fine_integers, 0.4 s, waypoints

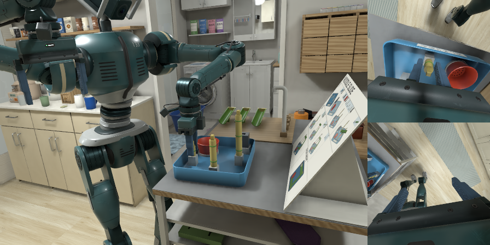R 369 -299 318, 0 0 -100, 0 -100 0, 110. L 391 70 61, -1 0 -100, -50 87 0, 31. Base. Camera 1027 -459 423, -75 59 -31, 64 77 -8
36855,-29921,31849,-31411,26,-10,11000,39146,6958,6055,8060,-30291,-22,3092,0,0,0

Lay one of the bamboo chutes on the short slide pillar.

36825,-29914,31865,-31412,24,-11,11000,39094,7048,6458,8057,-30290,-13,3080,-6,3,0
